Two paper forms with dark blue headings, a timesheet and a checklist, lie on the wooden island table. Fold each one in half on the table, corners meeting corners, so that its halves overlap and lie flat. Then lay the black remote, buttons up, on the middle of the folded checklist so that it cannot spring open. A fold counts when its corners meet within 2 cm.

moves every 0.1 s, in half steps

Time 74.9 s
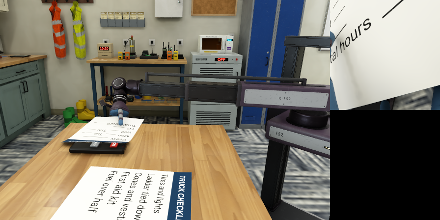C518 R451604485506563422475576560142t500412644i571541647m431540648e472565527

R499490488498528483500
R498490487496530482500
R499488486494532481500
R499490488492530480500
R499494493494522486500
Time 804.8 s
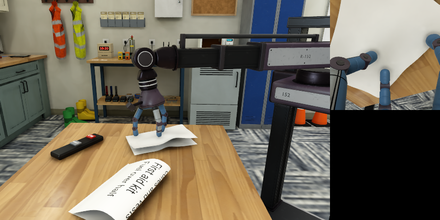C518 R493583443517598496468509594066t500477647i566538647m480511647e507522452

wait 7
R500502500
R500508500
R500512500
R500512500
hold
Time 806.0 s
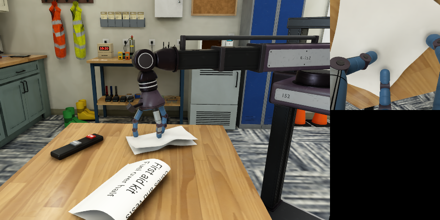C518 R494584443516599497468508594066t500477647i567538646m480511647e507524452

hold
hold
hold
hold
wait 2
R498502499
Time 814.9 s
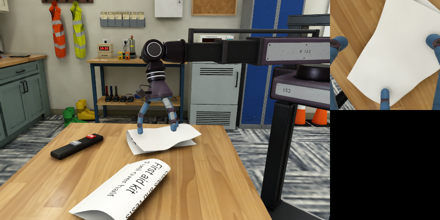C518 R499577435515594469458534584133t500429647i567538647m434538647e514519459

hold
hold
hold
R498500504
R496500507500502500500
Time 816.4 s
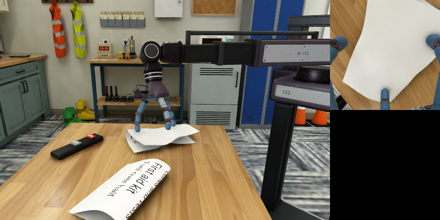C518 R496577442514594468463534586133t500429647i567538647m434538647e512520466

R496500507
hold
hold
hold
hold
R500508500e500508500
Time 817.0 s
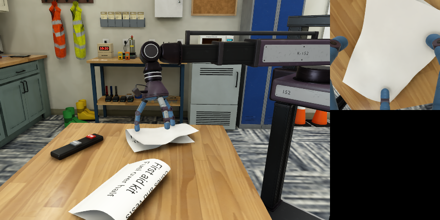C518 R496578443513594468463534586133t500429647i567538647m434538647e512520467

R500516500e500516500
R500522500e500522500
hold
hold
hold
hold
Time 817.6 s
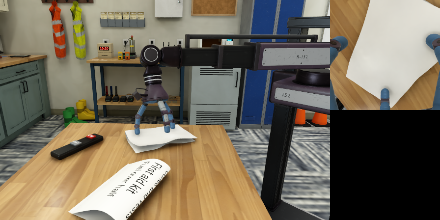C518 R496580443513594468463534586133t500429647i567538647m434538647e512523467

hold
R498500504500502500500
R496500507500506500500
R495500509
R495500509500506500500
R496500507
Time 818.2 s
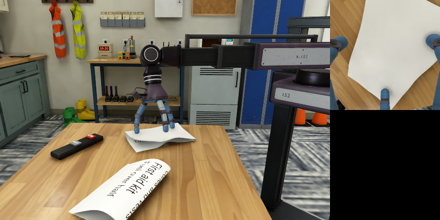C518 R495580445512594468466534588133t500429647i567538647m434538647e512523468

hold
hold
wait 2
R500504500
R500512500e501512498
R500520500e501520498
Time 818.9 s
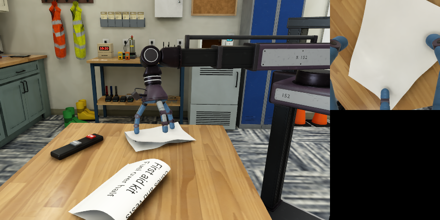C518 R495582445512594468467534588133t500429647i567538647m434538647e512523469

R500522500e501522498
hold
hold
hold
Ri499501500
hold
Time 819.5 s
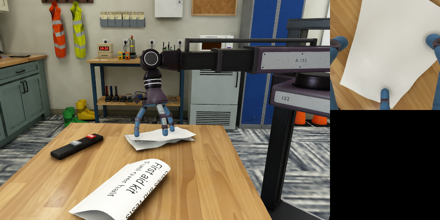C518 R495584445512594468466534588133t500429647i567538647m434538646e512526469

Ri498501500m500501501
hold
Ri498502500
hold
Rm500502500
Ri499501500m500502499
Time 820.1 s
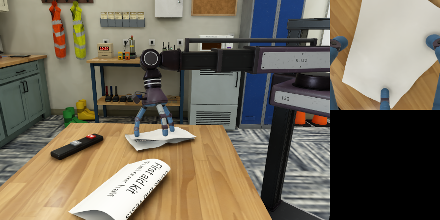C518 R495584445512594469466534588133t500429647i566539646m434538647e512526468

R500496500m500502498
R500484500e501484503
R500466500i500499500m500499500e501466503
R500450500m500499501e498454504
R500442500i501499500e499446502
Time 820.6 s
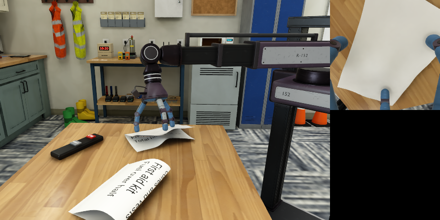C518 R495578445512594468467534588133t500429647i566538646m433539646e512522469

R500444500e500444500
R500458500e500456500
R500476500e501476498
hold
hold
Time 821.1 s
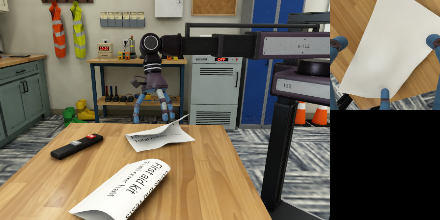C518 R495571445512594468467534588133t500429647i566538646m434538647e512513469

hold
hold
hold
hold
hold
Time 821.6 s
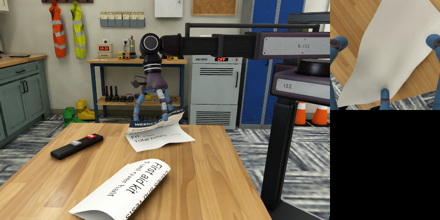C518 R495571445512594468466534588133t500429647i566538646m434538647e512513469

hold
hold
hold
hold
hold
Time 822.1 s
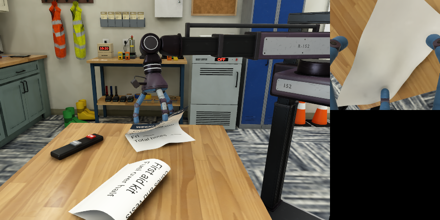C518 R495571445512594468466534588133t500429647i566538646m434538647e512513469

hold
hold
R500504500
R500516500e500516500
R500528500e500528500
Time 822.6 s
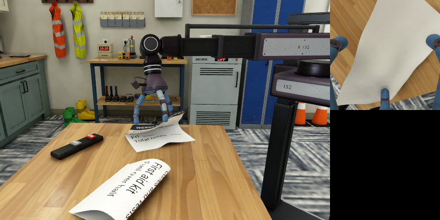C518 R495573445512594468466534588133t500429647i566538646m434538647e512514469

R500532500e500532500
R500522500e500522500
hold
hold
hold
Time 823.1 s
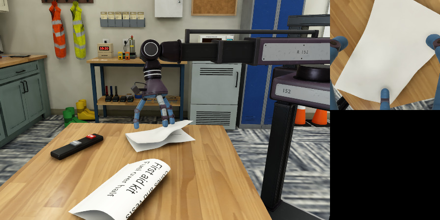C518 R495576445512594468467534588133t500429647i566538646m434538647e512519469

hold
R507500508500496500500
R513500514500492500500
R518500521500490500500
R520500522500490500500
